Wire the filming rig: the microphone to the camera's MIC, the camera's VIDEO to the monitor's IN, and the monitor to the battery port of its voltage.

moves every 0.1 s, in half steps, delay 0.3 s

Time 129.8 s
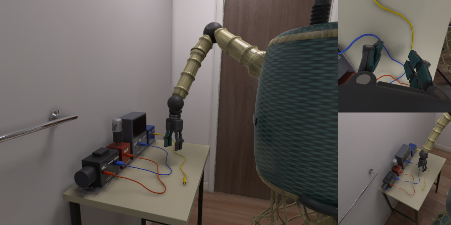C513 R507607502495600493580500440064e559453556

R530520396496454501500e424516449
R528526405498464500500e424524449
R523528424498480500500
R514524449
R508514475
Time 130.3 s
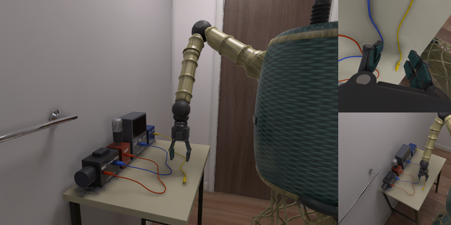C513 R514610476498599490598500482064e543454545

hold
hold
hold
R500500498
hold
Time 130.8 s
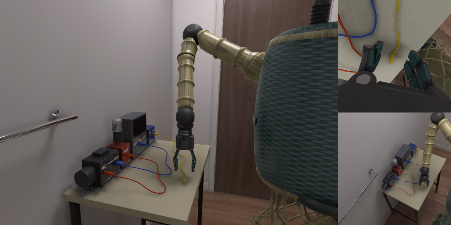C513 R517615464499599489600500491064e532460539

R501510494500500500466
R500526484500502500500
R500538482
R499540486
R500530492
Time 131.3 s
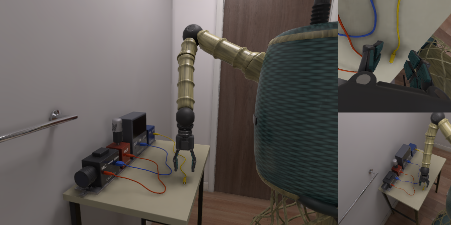C513 R517617463499599489600500491058e530463538

R501514498
R502504500500500500470
R500502500
R500502498
hold
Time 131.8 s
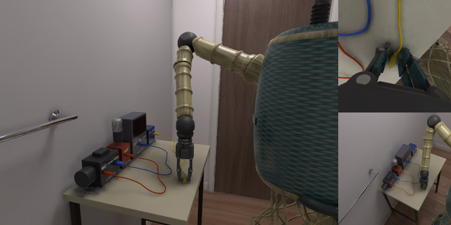C513 R517624460499599489600500490030e525470538

hold
hold
hold
R498476507500502500500
R492448516500506500500e537446507
R486426528500522500500e561430520
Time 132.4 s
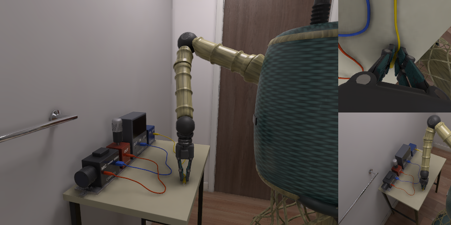C513 R517624460499599489600500490012e525471538

R483416541500538500500e580428532
R477426559500550500500e589444544
R471446575500558500500e589466552
R468474588501560498500e574488550
R468492594501560498500e563502546
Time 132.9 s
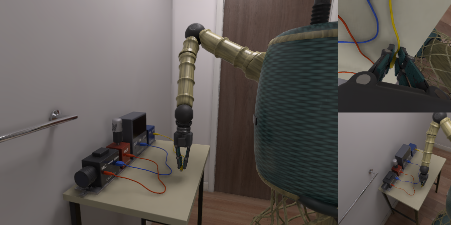C513 R514610467497599489597500474012e538457542

R466500595502560500500e556506542
R466502597502560501500e550508537
R466502597502560501500e543508531
R466502597502560500500e537508526
R464502597502560500500e532508521
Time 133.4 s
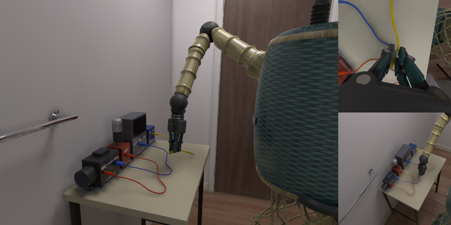C513 R505602493492599492563499422012e562454559

R466504595502560501500e525506517
R463506593502560501500e515508513
R458508591502558500500
R449516585502554500500
R440522574502546501500e471522499
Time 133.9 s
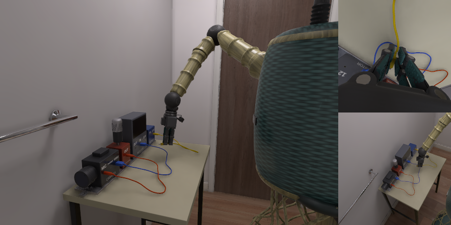C513 R496603520488599498510499400012e571457565

R443524553502526501500
R454522532500510502500
R476514512
R492502500
hold
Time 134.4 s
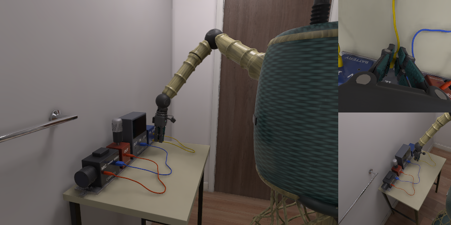C513 R482608540489599503471500404012e564463565

R501498498
hold
hold
R500500498
R499500496
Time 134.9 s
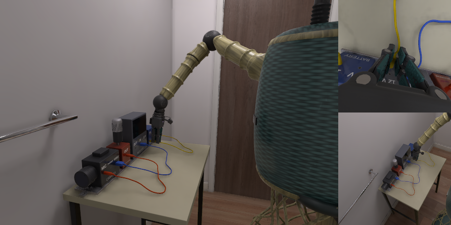C513 R480609541488599503471499404012e564464565

hold
hold
hold
R487500499
R475500500
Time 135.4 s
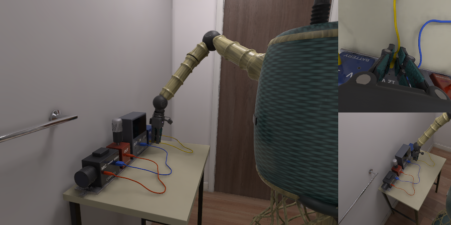C513 R480610541488599503471499404012e563464565

R473498500
R480498501e492510500
R486498503e494510501
R488500503e494508501
R486500503
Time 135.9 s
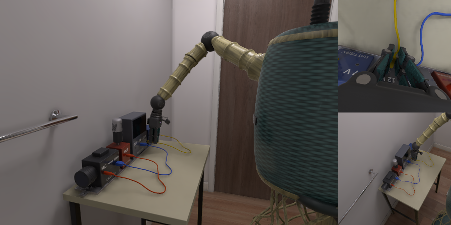C513 R475610541488599503471500404012e560465564

R483500504
R484500504
hold
hold
R484500504501500504500
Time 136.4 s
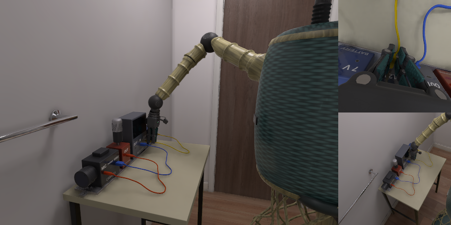C513 R473609542489599503470500404012e559466564

R477500506
R475500506503500503500
R475500506503498505500
R471502507502498508500
hold
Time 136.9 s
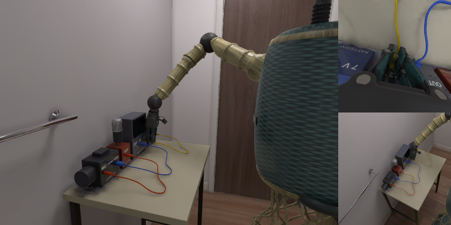C513 R472609542489599503470500405012e558467564

R477500506
R482500502501500504500
R492500500
R500502498500500502500e507500504
R501500498e507504504
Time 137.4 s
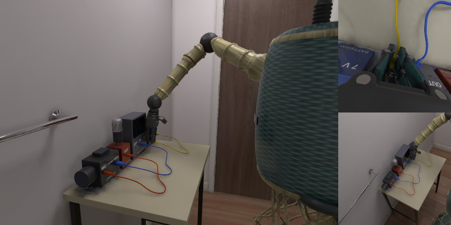C513 R472609542489599503471500404012e558467564

Re502502501
hold
hold
R500500498500498500515
R498500499
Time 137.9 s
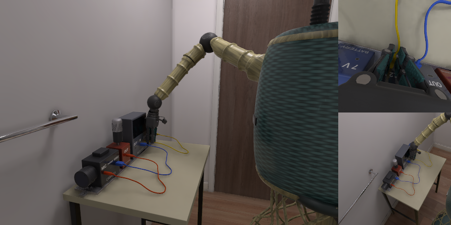C513 R472609542489599504470500405012e559466564

hold
R501494498
R511478495
R523458492500500500533
R538438487e553462507
